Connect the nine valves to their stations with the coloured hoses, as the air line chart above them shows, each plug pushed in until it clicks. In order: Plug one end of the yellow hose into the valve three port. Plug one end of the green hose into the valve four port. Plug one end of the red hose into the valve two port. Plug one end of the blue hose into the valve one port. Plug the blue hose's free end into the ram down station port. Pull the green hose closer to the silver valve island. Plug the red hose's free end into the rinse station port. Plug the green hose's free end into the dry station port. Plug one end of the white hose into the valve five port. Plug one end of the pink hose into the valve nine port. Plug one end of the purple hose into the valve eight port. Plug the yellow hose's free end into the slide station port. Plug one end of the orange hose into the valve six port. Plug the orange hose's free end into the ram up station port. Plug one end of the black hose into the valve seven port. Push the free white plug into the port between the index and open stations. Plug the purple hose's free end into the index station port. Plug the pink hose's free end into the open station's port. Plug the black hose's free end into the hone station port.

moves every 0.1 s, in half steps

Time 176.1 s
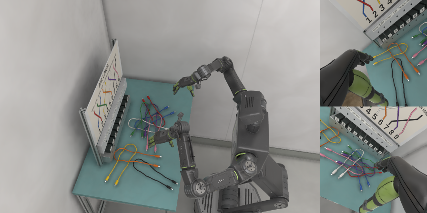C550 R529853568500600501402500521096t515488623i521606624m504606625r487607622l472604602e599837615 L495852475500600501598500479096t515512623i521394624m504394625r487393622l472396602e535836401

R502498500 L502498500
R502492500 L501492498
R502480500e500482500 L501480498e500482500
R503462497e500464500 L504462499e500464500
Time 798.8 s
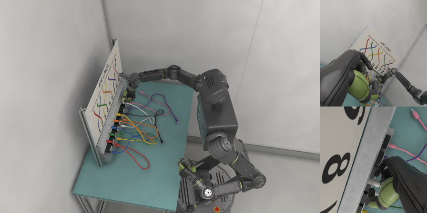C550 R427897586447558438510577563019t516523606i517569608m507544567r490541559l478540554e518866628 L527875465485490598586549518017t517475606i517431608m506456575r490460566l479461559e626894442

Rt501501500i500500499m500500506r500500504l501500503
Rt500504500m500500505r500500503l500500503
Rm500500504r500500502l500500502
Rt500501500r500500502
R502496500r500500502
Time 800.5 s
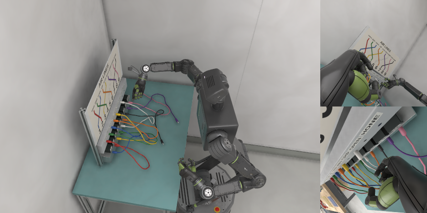C550 R451887587490505401462592509017t517525606i517569608m507544574r490540566l478540559e542864641 L527875465485490598586549518017t517475606i517431608m506456575r490460566l479461559e626894442

R567490486481458539500
R567488488483460541500
R567488494483462545500
R566488502483462547500
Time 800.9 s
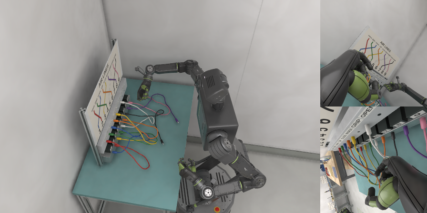C550 R466884586520494402437576482017t517525606i517569608m507544574r490540566l478540559e549867641 L527875465485490598585549518017t517475606i517431608m506456575r490460566l479461559e626894442

R566492506485464549500
R563496510489466547500
R561504516493472546500
R555510522495478542500
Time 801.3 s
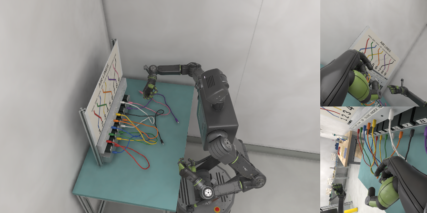C550 R482884589545497411422548460017t517525606i517569608m507544574r490540566l478540559e555873640 L527875465485490598585549518017t517475606i517431608m506456575r490460566l479461559e626894442

R544514525498484534500
R534516526498488528500
R525514522501492522500
R517512517501496516500
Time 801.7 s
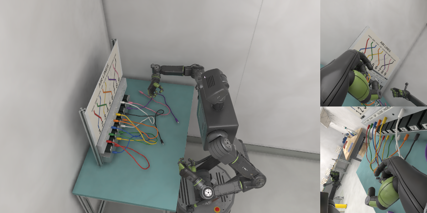C550 R490888595552507415418530452017t517525606i517569608m507544574r490540566l478540559e559876639 L527875465485490598585549518017t517475606i517431608m506456575r490460566l479461559e626894442

R509506509
R502500500500498502500
hold
hold
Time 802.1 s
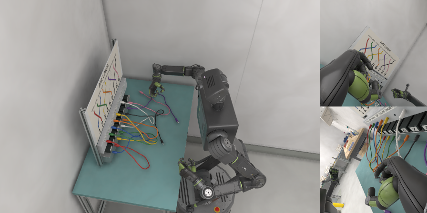C550 R492888596553509416417527451017t517525606i517569608m507544574r490540566l478540559e560876638 L527875465485490598585549518017t517475606i517431608m506456575r490460566l479461559e626894442

hold
hold
hold
R498498496
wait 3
